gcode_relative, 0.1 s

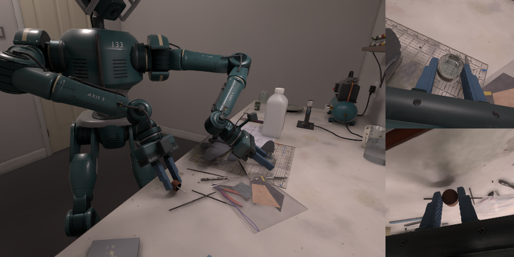R 495 181 30, 47 35 -81, -60 80 0, 26. L 468 497 34, 41 74 -54, 87 -49 -1, 38. Camera 979 82 370, -89 28 -35, 29 96 3

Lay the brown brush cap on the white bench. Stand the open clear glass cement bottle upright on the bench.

T1 G91 G1 X0.0 Y0.0 Z0.0 A0.0 B0.0 C0.0 S0.3
T2 G91 G1 X0.0 Y0.0 Z0.0 A0.0 B0.0 C0.0 S0.0
